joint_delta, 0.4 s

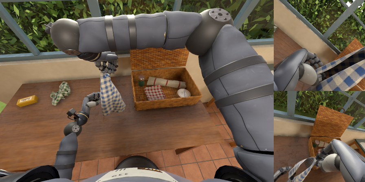R joints 107 -8 -89 89 71 -102 125, 480 142 439, 8 15 -98, 88 -48 0, 0, tips 16 41 124, 21 52 126, 4 47 125, -12 47 122, -28 49 109. L joints -21 9 8 118 57 -22 38, 485 211 228, 62 -76 -17, -78 -63 0, 20, tips 15 -29 125, 21 -64 125, 4 -64 125, -12 -65 122, -28 -67 109. Torso joints 835. Base. Head 0 52. Camera 125 0 739, 62 0 -79, 0 -100 0

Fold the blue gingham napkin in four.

R500500500500500500500500t501519493i499488496m501495497r500500500l500500500 L489490497499469524519499t500500499i500500500m500500500r500500500l500500500 B500500500
